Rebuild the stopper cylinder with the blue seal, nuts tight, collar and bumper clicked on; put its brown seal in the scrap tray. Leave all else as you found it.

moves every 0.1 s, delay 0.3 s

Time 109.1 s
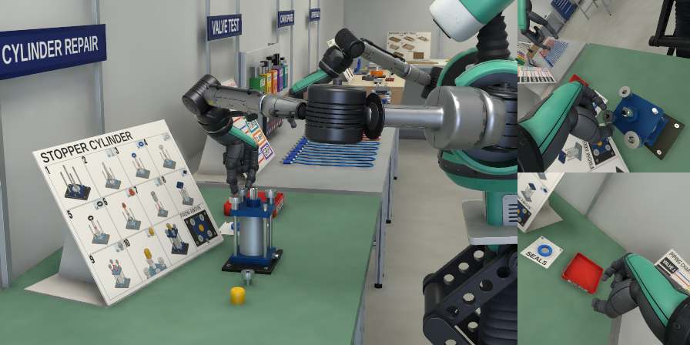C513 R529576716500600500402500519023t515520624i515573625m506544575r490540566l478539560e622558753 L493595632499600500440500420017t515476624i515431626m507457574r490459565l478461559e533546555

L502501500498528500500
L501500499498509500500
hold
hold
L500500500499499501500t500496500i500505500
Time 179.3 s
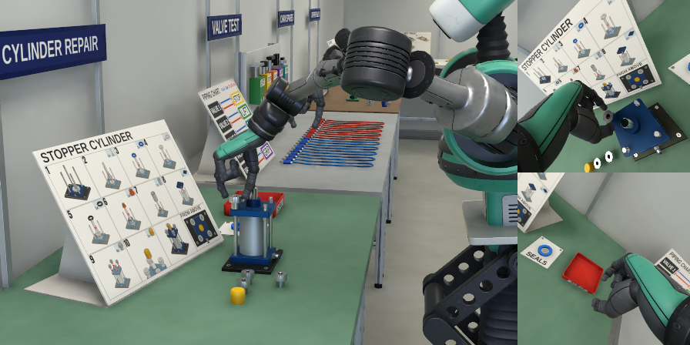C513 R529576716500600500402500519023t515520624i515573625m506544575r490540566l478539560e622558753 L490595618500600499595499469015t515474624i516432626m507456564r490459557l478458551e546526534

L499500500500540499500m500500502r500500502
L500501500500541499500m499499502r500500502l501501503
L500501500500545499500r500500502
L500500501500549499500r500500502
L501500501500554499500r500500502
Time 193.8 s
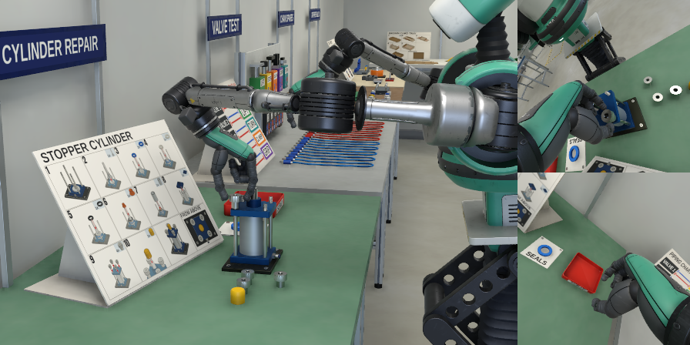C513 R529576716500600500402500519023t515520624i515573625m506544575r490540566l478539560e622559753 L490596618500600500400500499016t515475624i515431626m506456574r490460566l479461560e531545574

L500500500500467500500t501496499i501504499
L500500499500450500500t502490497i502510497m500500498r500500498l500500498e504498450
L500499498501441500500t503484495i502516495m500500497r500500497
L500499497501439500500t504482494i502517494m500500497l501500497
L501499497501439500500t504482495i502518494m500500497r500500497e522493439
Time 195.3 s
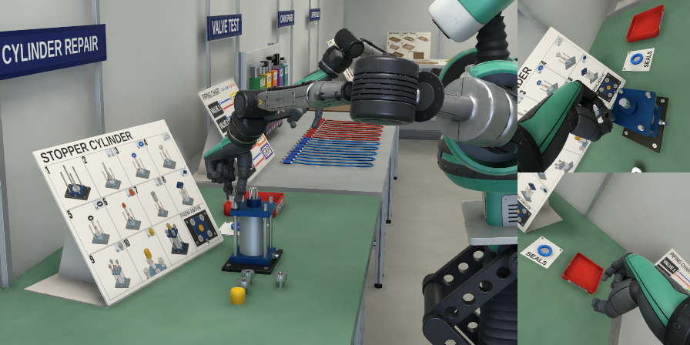C513 R529576716500600500402500519023t515520624i515573625m506544575r490540566l478539560e622559753 L490596617501600500561500421008t514469624i515437626m507456565r490459558l479461553e548533528

L501499502499445500500
L501499502499440501500e479487548
L501499503499439501500t504483495r499498499l500499500
L500499503499439501500e482496557
L500499503499439500500
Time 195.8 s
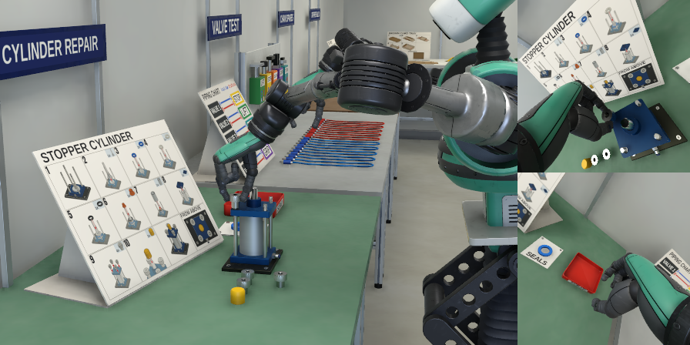C513 R529575715500600500402500519023t515520624i515573625m506544575r490540566l478539560e621559753 L490596617501600501600499495009t514470624i515437626m507455562r490458556l478459551e543530537

L500500503499439500500e490503554
L500500503499440500500e497495553
L500499502499458500500t507482495i503517494e501493537
L499499502499481500500
hold
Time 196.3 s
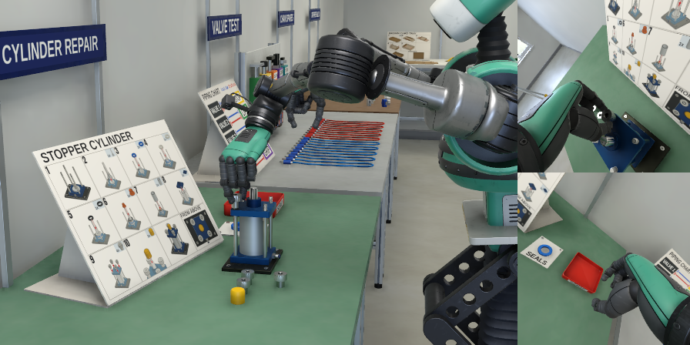C513 R530576716500600500402500519023t515520624i515573625m506544575r490540566l478539560e622558753 L491596617500600501557499582009t513470624i515437626m507455562r490457556l478458551e535529563

hold
L499499501500507500500t505485496i503516495
L498498501500516500500t502493498i501507498
L497496500500532500500t499500500i499500500
L497495500500547500500t499501500i500499500e508484468
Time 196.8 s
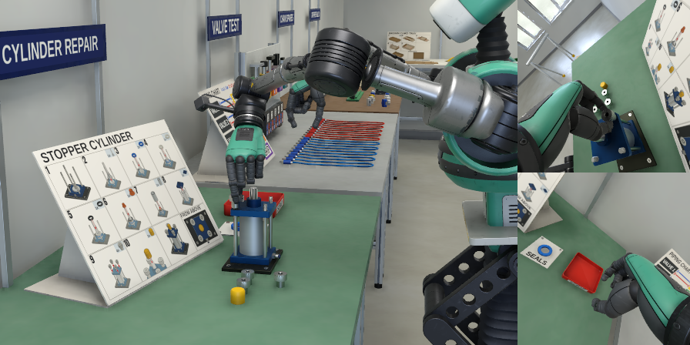C513 R530575716500600500402500519023t515520624i515573625m506544575r490540566l478539560e621559753 L491596618500600500511500599009t515469624i515437626m507455562r490457556l478458551e535527573

L498494499500554501500t500502500i500499500e511483460
L499495499500556500500t500502500i500499500e512491454
L500497499500556500500t500503500i500497500e514497451
L500499498500556500500t500503499m500501505r500502504l501502504
L500499498500556500500t500502500m500501506r500501503l500501503
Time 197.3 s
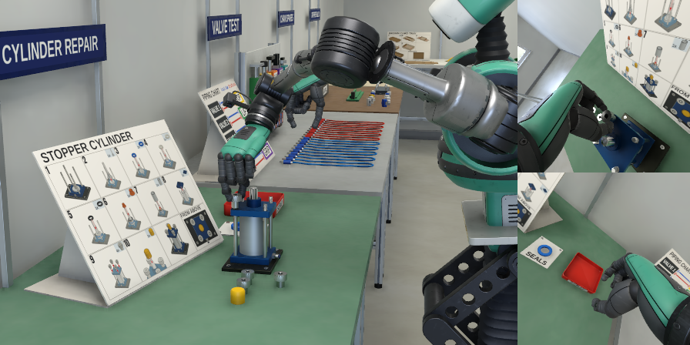C513 R529576716500600500402500519023t515520624i515573625m506544575r490540566l478539560e622558753 L490595618500600500568500573013t515472625i515434626m507455562r490457556l478458551e538522561

L500500499500555500500m500500506r500502507l501502506e517513456
L500500499500551500500i500500499m500500504r500501504l500501503
L500499500501547500500m499499504r500500504l500500503
L499500500501544500500m500500502r500500502l500500502
L499500500501542500500m500500502r500500502
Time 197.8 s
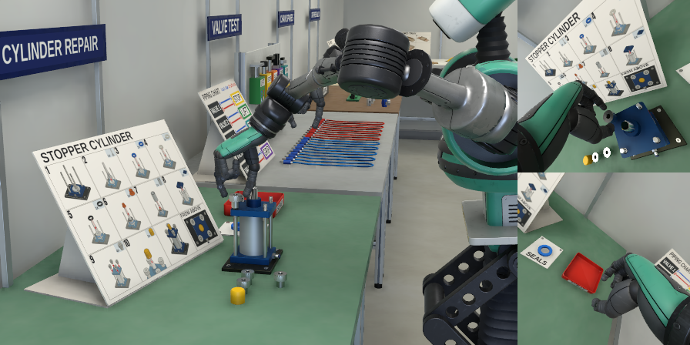C513 R529576716500600500402500519023t515520624i515573625m506544575r490540566l478539560e622559753 L490594618501600499598499479017t514475624i515431626m507456568r490458560l478460555e546525536

L499500500501541500500m500500502r500500502e495528495
L499500500501544500500r500500502l501500501e491539500
L500501500500547499500m500500502r500501501
L500501500500549499500r500501501
L501500501500553499500m500501501
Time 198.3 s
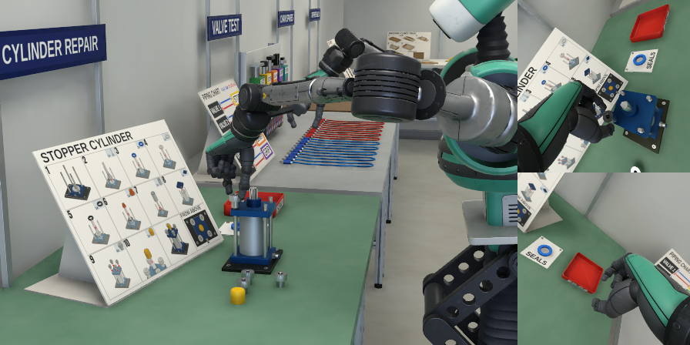C513 R529576716500600500402500519023t515520624i515573625m506544575r490540566l478539560e622559753 L490594618500600499558499419017t514475625i515431625m507456572r490459564l478461558e548535527

L501501501500555499500
L501502502500556499500e477507551
L501504502500556499500
L501504502499556499500e485498561
L501503501499543499500e491495549
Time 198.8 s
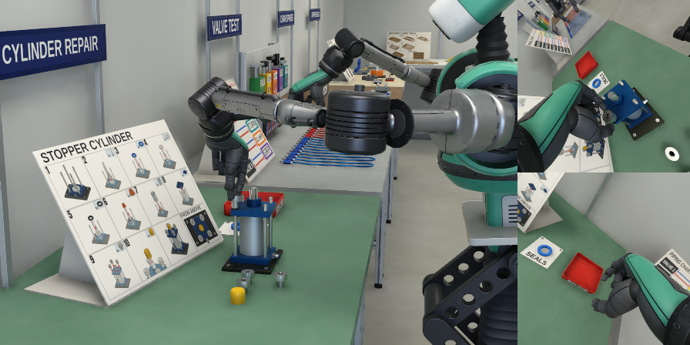C513 R529576716500600500402500519023t515520624i515573625m506544575r490540566l478539560e621559753 L490594618499600499472499404017t514475625i515431625m507456574r490460566l479461559e538547540

L501501501499522500500
Li500499501
hold
L501500499i500499501
hold
